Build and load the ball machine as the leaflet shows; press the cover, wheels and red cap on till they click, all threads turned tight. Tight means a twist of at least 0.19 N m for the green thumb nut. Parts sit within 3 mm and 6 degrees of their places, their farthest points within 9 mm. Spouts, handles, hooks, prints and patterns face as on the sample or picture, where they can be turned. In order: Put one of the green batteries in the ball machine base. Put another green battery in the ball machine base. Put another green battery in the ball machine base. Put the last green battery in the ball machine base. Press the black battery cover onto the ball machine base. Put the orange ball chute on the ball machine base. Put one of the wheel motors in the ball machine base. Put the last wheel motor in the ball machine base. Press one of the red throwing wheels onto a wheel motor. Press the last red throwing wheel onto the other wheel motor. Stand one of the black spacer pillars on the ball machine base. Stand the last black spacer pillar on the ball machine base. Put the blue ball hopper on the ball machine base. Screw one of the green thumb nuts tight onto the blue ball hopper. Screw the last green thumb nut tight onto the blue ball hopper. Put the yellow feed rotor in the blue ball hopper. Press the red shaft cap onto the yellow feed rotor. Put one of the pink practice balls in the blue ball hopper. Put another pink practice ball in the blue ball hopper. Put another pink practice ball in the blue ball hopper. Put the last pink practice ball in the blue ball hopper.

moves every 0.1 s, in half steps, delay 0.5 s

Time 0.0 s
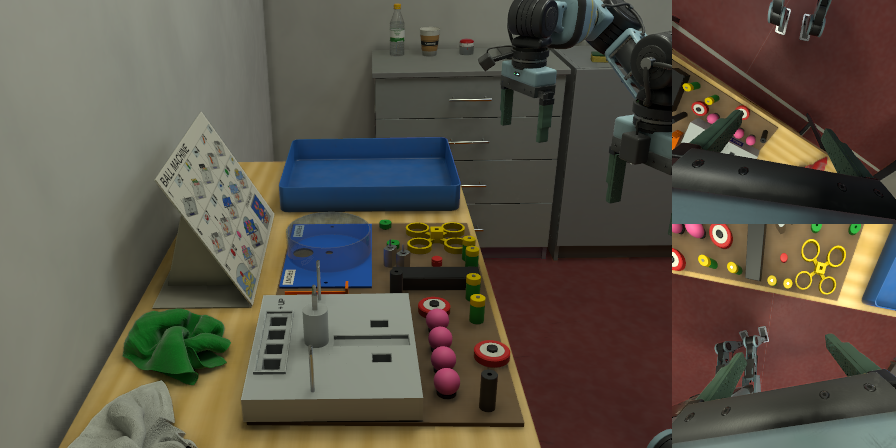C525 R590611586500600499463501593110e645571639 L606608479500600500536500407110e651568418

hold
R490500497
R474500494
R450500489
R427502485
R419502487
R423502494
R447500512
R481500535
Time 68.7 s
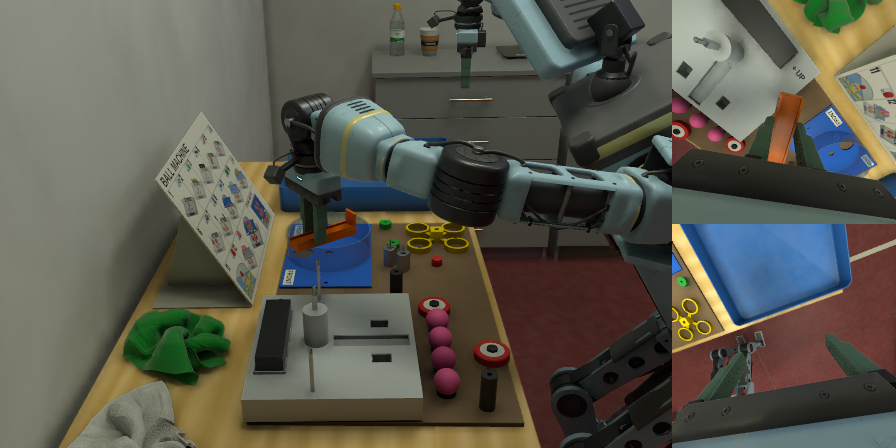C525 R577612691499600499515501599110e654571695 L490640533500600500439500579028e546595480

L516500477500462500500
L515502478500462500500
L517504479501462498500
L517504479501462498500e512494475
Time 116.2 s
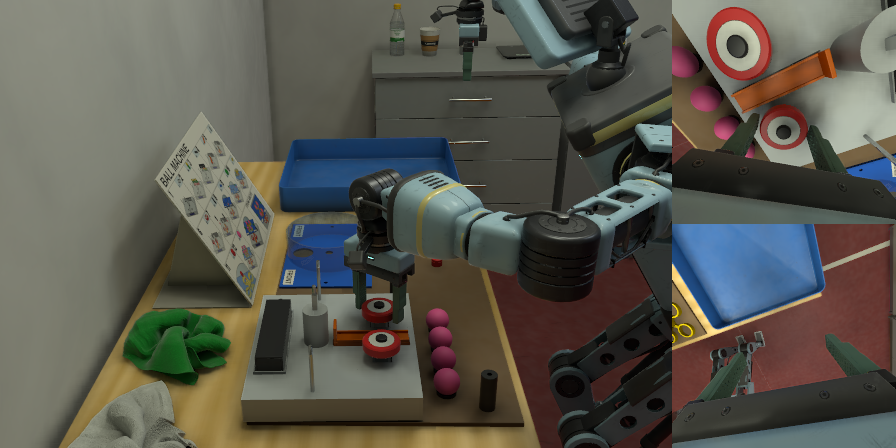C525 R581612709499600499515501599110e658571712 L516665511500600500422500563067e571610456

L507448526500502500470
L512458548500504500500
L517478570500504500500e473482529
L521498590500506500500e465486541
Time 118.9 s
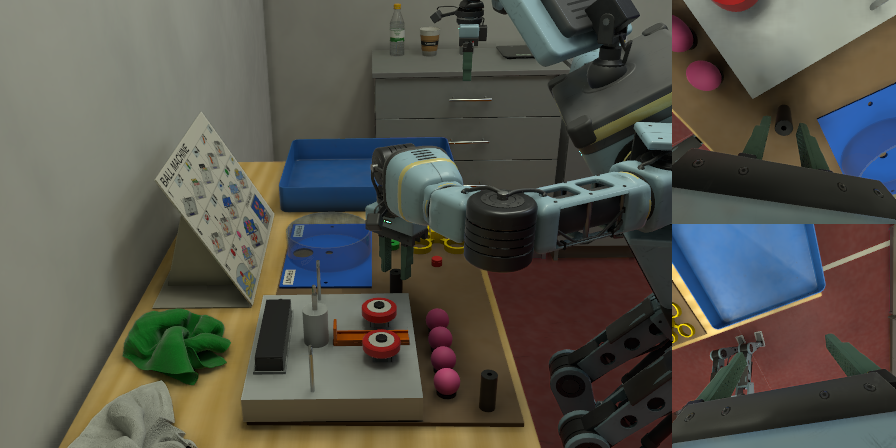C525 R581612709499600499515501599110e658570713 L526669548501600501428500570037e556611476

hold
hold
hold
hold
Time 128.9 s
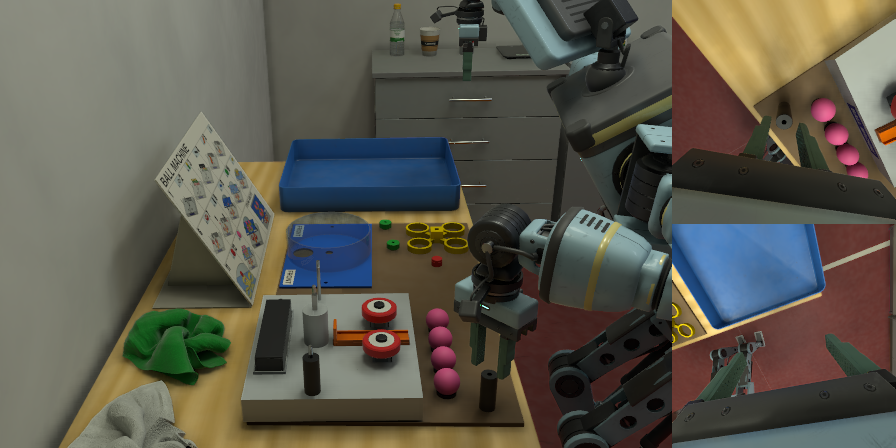C525 R581612709499600499515501599110e658572712 L555663468500600500434500575036e623614433

L500516500
L500508500
hold
L500500500
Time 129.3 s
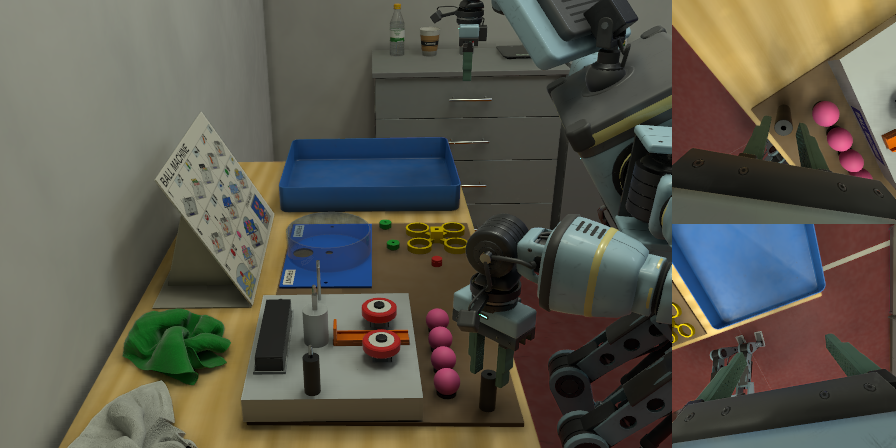C525 R581612709499600499515501599110e658572712 L554669468500600500434500575036e623614433

L500498500500500500483
hold
L500500500
hold
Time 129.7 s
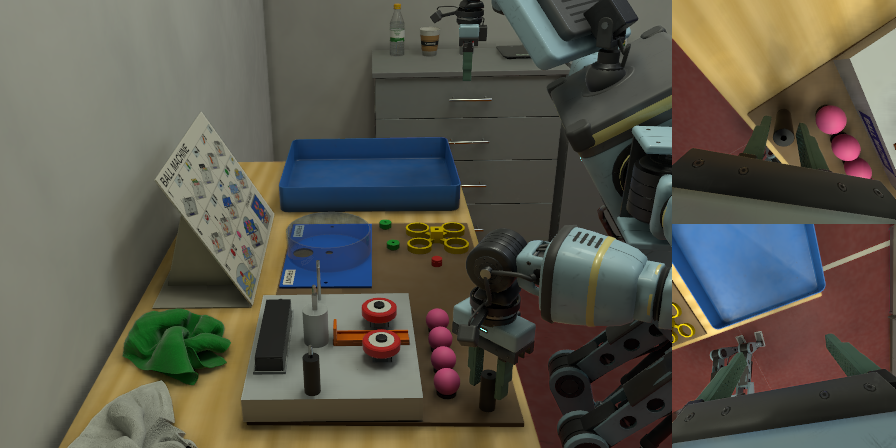C525 R581612709499600499515501599110e658572712 L554672468500600501434499575036e623614433

hold
L500500500500500500494
L500498500
L499488502
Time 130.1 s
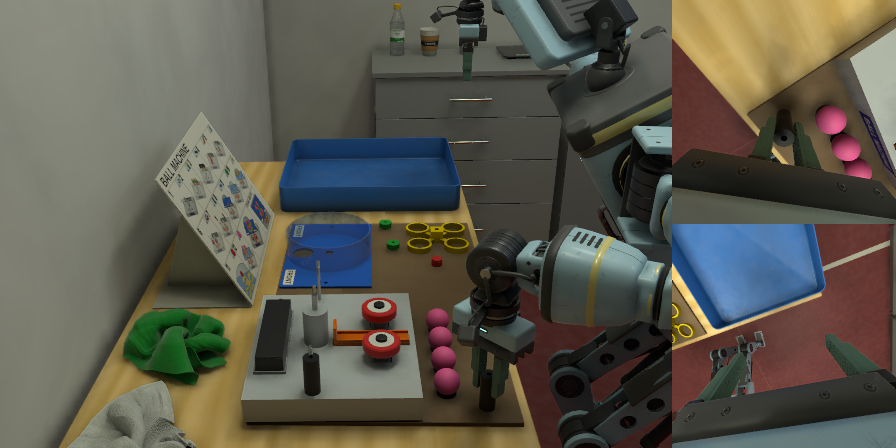C525 R581612709499600499515501599110e658572712 L554672468500600501434499575023e623614433

L496474505
L484456514
L472446526500502500500
L457446539
L444450551500502500500
L436458558498502499500
Re502500501 L434468563500502500500e406480528
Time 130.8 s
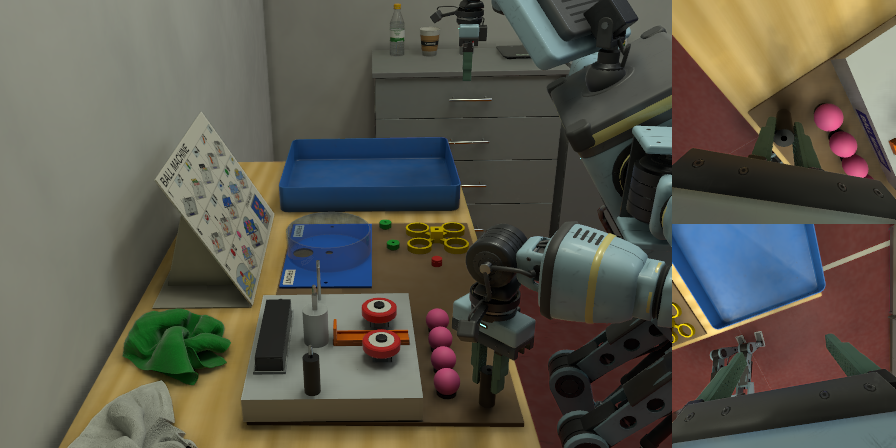C525 R581612709499600499515501599110e658572712 L554668469500600501434499575023e621613433

L430472566500502500500
L428472565499504502500
L430474566
L430474566500502500500
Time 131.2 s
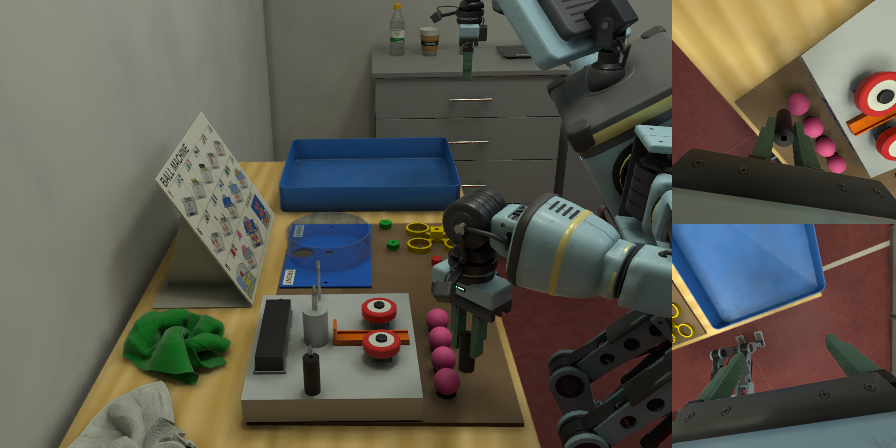C525 R581612709499600499515501599110e658572712 L544657478500600501435500576023e605611436

L430474566500502500500
L428474565e431478560
L429474563501504503500e433476565
L431474564e437476570
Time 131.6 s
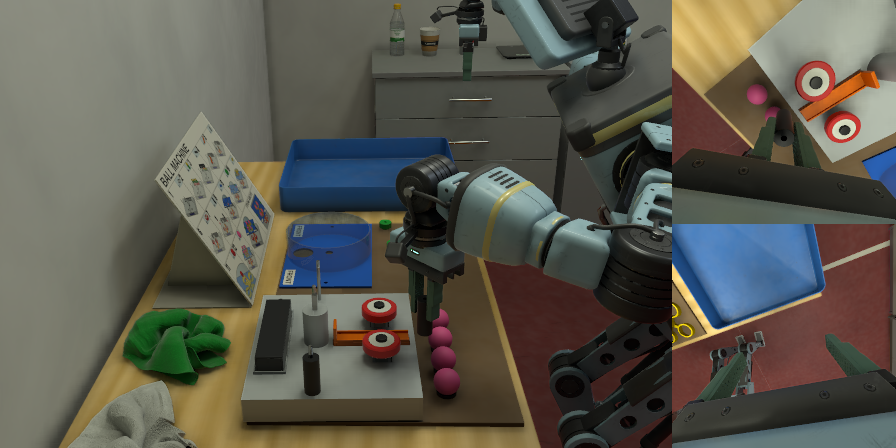C525 R581612709499600499515501599110e658571712 L529651493500600500437500578023e585607445

L430474566500502500500
L430474566500502500500
L434480563
L440486555499502502500
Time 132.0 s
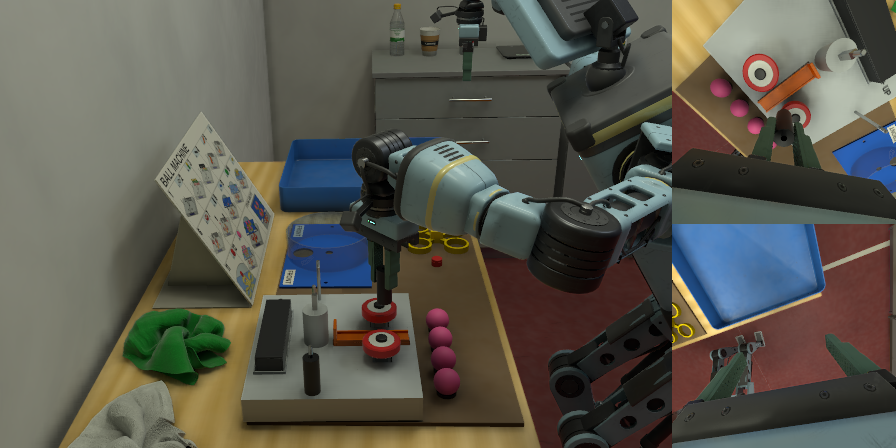C525 R581612709499600499515501599110e658572712 L514645508500600500438500578023e569603459

L455496543499502502500
L468504529
L482508514502502501500
hold
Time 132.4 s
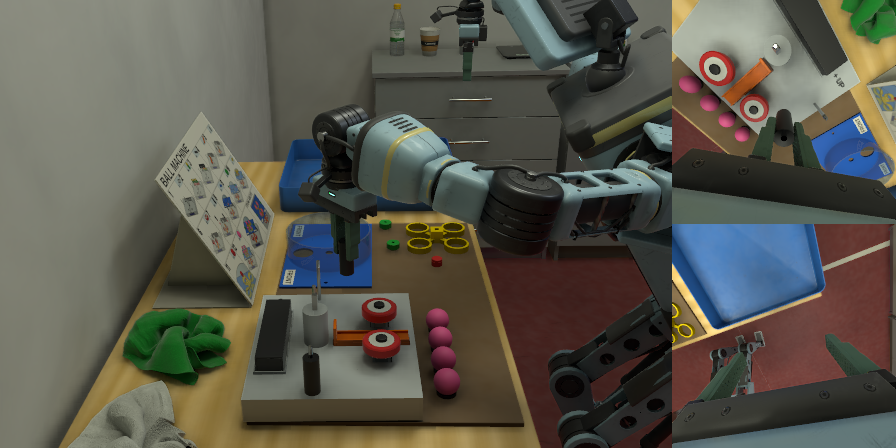C525 R581612709499600499515501599110e658572712 L499639522501600500440500580023e557599477

L500502500
hold
hold
hold
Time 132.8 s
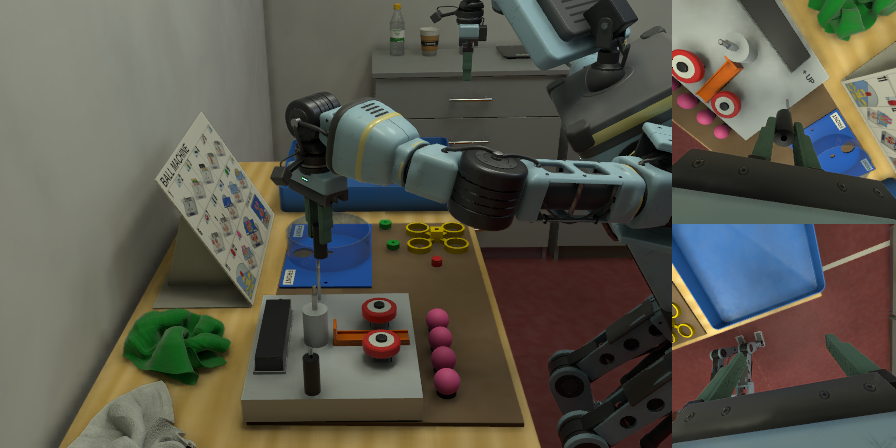C525 R581612709499600499515501599110e658572712 L490639531500600500441500580023e552599488

hold
L500502500
L500504500
L500506500
